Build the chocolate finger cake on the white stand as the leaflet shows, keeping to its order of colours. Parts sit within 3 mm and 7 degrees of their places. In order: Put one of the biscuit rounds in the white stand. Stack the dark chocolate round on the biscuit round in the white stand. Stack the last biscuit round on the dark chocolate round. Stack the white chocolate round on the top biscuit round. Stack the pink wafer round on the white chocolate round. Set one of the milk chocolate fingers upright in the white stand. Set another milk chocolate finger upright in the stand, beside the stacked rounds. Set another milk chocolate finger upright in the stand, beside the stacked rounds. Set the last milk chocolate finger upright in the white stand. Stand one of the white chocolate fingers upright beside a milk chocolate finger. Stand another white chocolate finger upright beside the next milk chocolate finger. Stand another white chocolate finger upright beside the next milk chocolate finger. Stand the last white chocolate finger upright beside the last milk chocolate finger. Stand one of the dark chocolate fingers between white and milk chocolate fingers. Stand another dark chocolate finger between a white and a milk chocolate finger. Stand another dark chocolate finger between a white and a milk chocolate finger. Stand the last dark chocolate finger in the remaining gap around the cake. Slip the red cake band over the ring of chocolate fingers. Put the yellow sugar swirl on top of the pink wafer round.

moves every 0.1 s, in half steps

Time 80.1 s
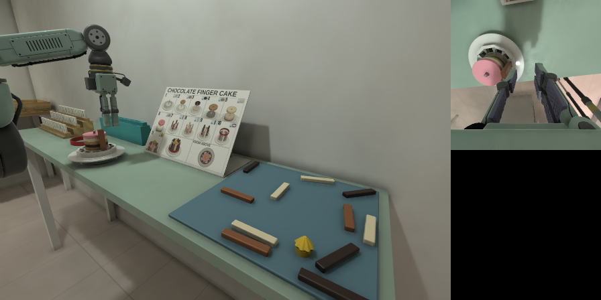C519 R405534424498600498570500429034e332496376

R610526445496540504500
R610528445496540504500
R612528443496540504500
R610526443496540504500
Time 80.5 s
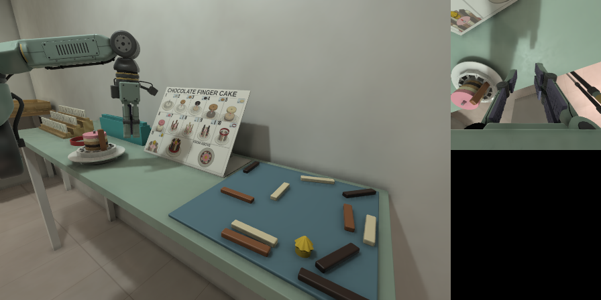C519 R428540412493600497547501412034e344494388

R612526443498540502500
R612526443498540502500
R610526445498540504500
R610526445498540504500
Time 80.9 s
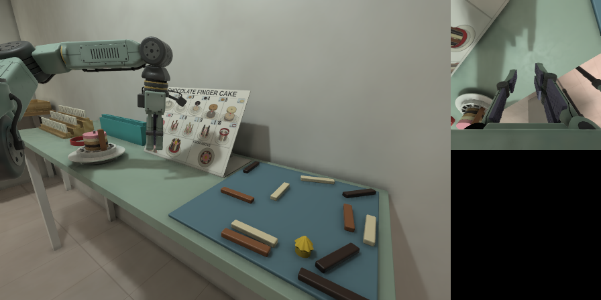C519 R448545401490599498523501403034e364492401

R614528443498542504500
R614526443498540504500
R612526443500540504500
R612526441500540502500
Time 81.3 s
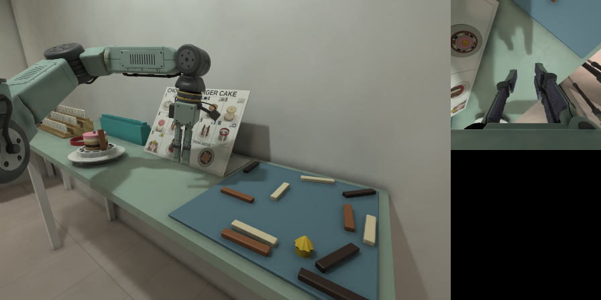C519 R474551388485599501490500400034e392491409

R612528441500542502500
R612528443502542504500
R614528443502542504500
R610526445502540502500
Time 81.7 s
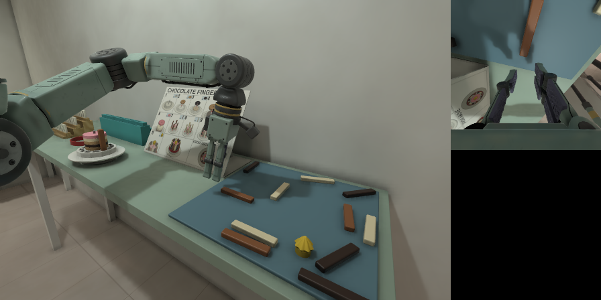C519 R497557375482598507461500408034e422494408

R600524449502536502500
R586522455502530502500
R560516472502522500500
R532510486500512498500
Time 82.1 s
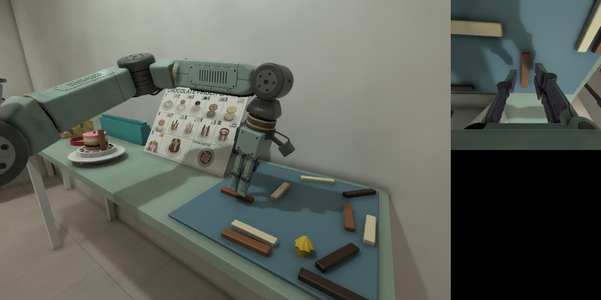C519 R513561367482598512444500417034e443497401

R512504498500504498500
hold
hold
hold
R500512498500502500500
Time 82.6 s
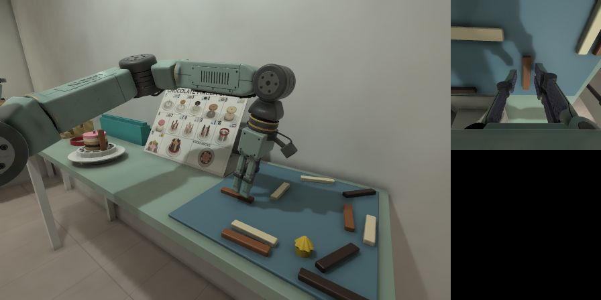C519 R514561367483598512443500418034e444498401

R500522496500504500500
R500528498
R500524500
R498516500
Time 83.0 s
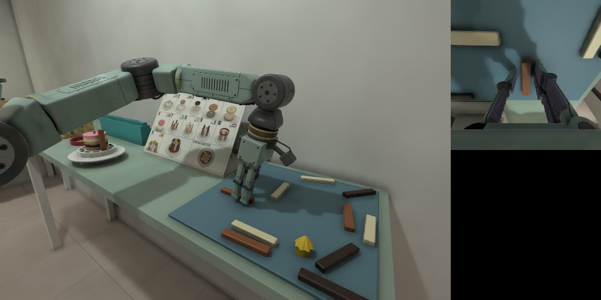C519 R514566366483598512442500419034e445500401

hold
R500502500
R500502500500500500481
hold
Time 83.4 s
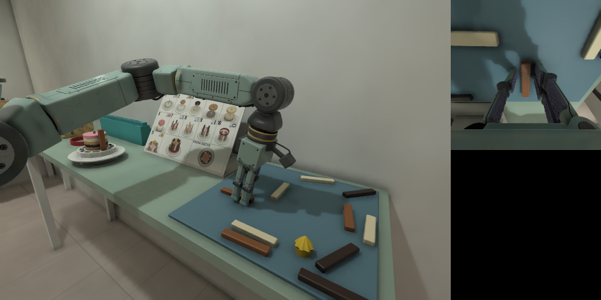C519 R514567366483598512442500419033e445500401

hold
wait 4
R500500500500500500496
hold
hold
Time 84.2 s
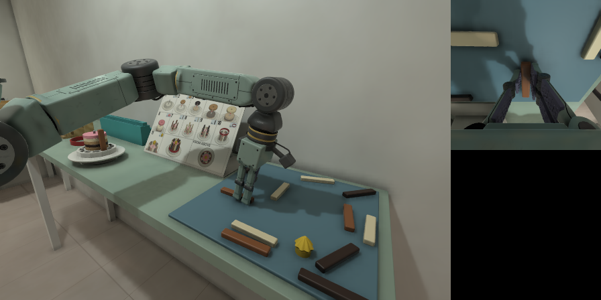C519 R514567366483598512442500419018e444500401

hold
hold
R490486506498498496500
R476468514492494488500e448496524
R448442530482488472500e384510553
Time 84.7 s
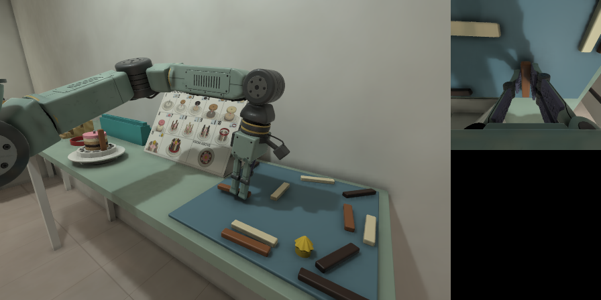C519 R512564367487599510443500418018e440499404

R422422544474482460500e324524565
R400428557470478448500
R394454557470476446500
R392480557472476444500
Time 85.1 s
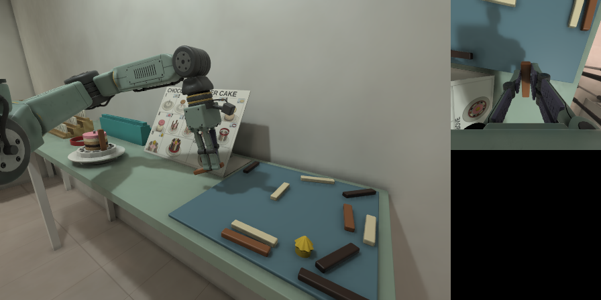C519 R490550379526596489458501409018e397508415

R392494557474476440500
R390502557476476436500
R390504557478476436500e303702375
R392508555482476438500e351708339
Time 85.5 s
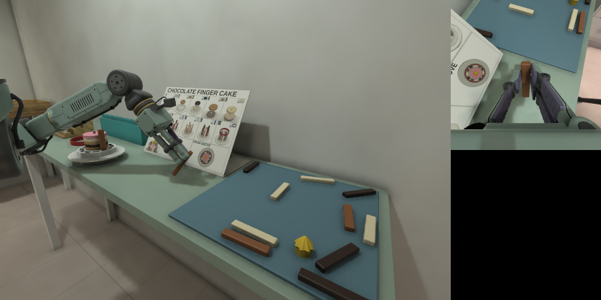C519 R468550391568571482475500403018e351543400

R394508553486476438500
R394510551490476436500
R404514549492478440500
R416522543494480448500
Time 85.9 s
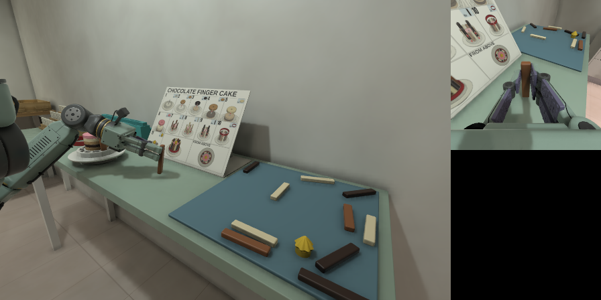C519 R449552401592537491490500400018e339585359

R442526528498486464500
R470524516500494482500
R492516504498500496500
hold
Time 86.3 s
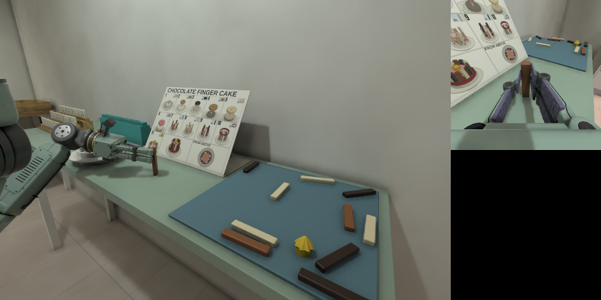C519 R441556405598520497497500400018e347598343

hold
hold
hold
R500502500500500500516
hold
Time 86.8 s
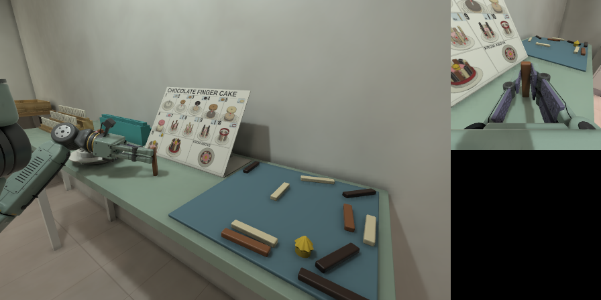C519 R441556405598520497497500400018e347598343

hold
hold
hold
hold
hold
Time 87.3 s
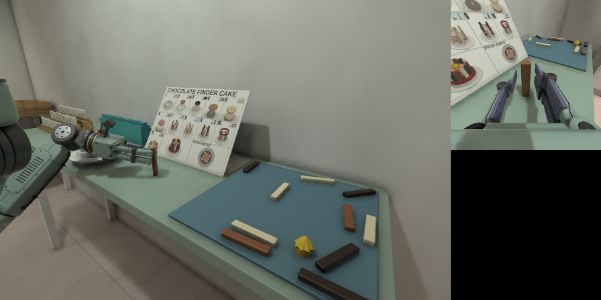C519 R441556405598521497497500400034e347598343

R500500500500500504500
R500498500500500510500
R502496500500500524500
R502494500500500538500
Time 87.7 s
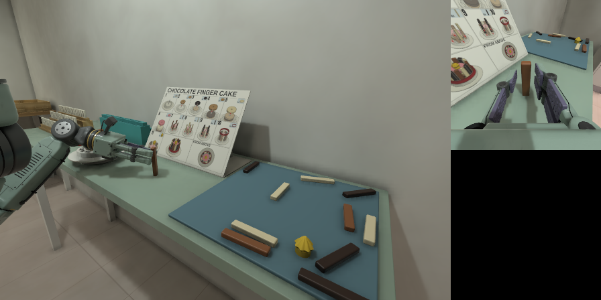C519 R441556405596529497497500400034e342593347

R504492500502502554500
R504490500502506564500
R508488502506518570500
R508488504510534572500
